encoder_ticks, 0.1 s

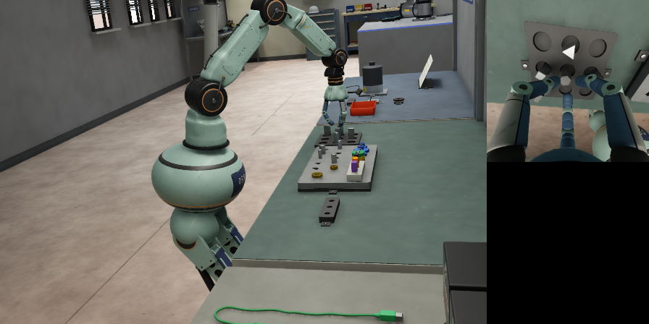R joints -43 34 94 -7 47 162, 380 362 59, -1 -1 -100, -42 -91 1, 28, tips 0 -22 147, 19 11 146, -19 11 146. Torso joints 282. Base. Camera 627 -1763 572, -28 92 -29, 96 26 -11
1563,2435,3115,1969,2588,3888,28,0,-22,147,19,11,146,-19,11,146,282,0,0,2048

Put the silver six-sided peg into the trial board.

1560,2441,3112,1967,2587,3894,28,0,-22,147,19,11,146,-19,11,146,282,0,0,2048
